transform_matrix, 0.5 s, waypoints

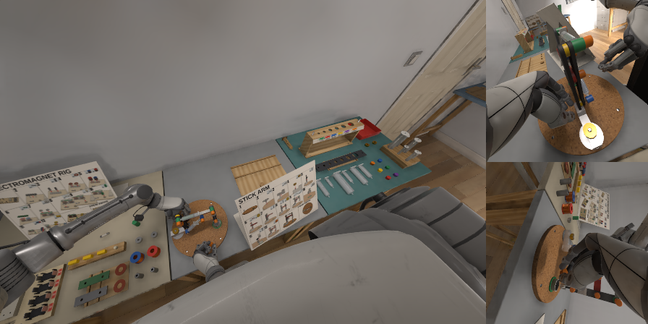R 309 39 83, 62 -42 -66, 56 83 1, 6, tips 16 38 134, 26 59 135, 7 61 135, -11 46 61. L 470 129 93, -31 1 -95, 5 100 0, 11, tips 16 -37 134, 24 -64 136, 7 -64 135, -11 -65 131. Base. Head -24 52. Camera 123 -29 857, 56 -25 -79, -41 -91 0
right matrix: -0.542 0.564 0.623 0.309 0.376 0.826 -0.420 0.039 -0.751 0.006 -0.660 0.083; gripper: 0.006; thumb: 0.016 0.038 0.134; index: 0.026 0.059 0.135; middle: 0.007 0.061 0.135; ring: -0.011 0.046 0.061
left matrix: -0.949 0.053 -0.309 0.470 0.052 0.999 0.014 0.129 0.310 -0.003 -0.951 0.093; gripper: 0.011; thumb: 0.016 -0.037 0.134; index: 0.024 -0.064 0.136; middle: 0.007 -0.064 0.135; ring: -0.011 -0.065 0.131
base: 0.000 0.000 0.000
head: -0.420 0.908

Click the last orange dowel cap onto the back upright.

right matrix: -0.362 0.263 0.894 0.319 -0.114 0.940 -0.322 0.089 -0.925 -0.219 -0.310 0.081; gripper: 0.000; thumb: 0.018 0.047 0.132; index: 0.025 0.055 0.134; middle: 0.007 0.056 0.133; ring: -0.011 0.045 0.061
left thumb: 0.017 -0.037 0.134; index: 0.025 -0.065 0.136
